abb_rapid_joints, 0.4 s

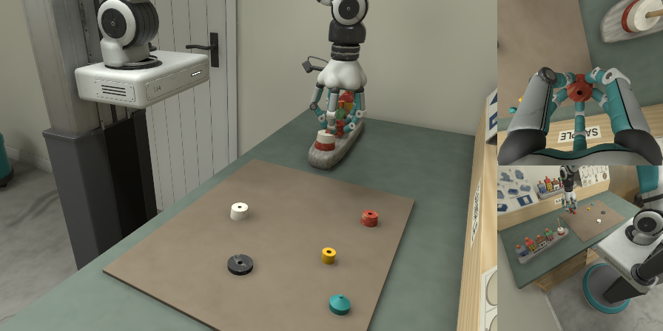R joints -6 29 103 0 48 -8, 591 56 989, 0 0 -100, 97 25 0, 36, tips 0 -25 147, 25 -8 147, 15 21 146, -17 22 146, -26 -8 147. Torso joints 729. Base. Camera 742 -788 1292, -36 82 -44, 91 41 1
MoveAbsJ [-5.9,29.2,103.1,-0.2,47.6,-8.2], vmax, fine, tool0;
g_MoveTo 36.5;
Set_thumb [0.0,-25.4,146.7];
Set_index [25.1,-7.9,147.0];
Set_middle [15.1,20.9,146.5];
Set_ring [-16.6,22.0,146.2];
Set_little [-26.4,-8.3,146.8];
Set_torso [729.3];
Set_base [0.0,0.0,0.0];

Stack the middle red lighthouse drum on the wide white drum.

MoveAbsJ [-15.1,23.3,104.3,0.4,52.6,-4.4], vmax, fine, tool0;
g_MoveTo 21.8;
Set_thumb [0.0,-19.9,143.6];
Set_index [16.0,-5.2,143.0];
Set_middle [10.5,14.5,143.0];
Set_ring [-11.7,16.0,143.3];
Set_little [-17.4,-6.2,143.5];
Set_base [-0.1,-0.2,0.0];
